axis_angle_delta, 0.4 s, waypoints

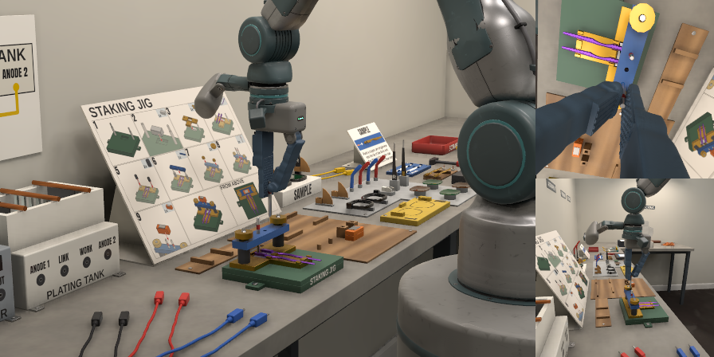R 515 55 128, 2 0 -100, 92 40 1, 5. Base. Camera -689 866 454, 81 -55 -21, -56 -83 -1

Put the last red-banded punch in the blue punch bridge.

position: -0.4 1.4 -1.5; rotation: 0.28 0.11 0.95 1.6; gripper: 0.0
base: 0.0 0.0 0.0
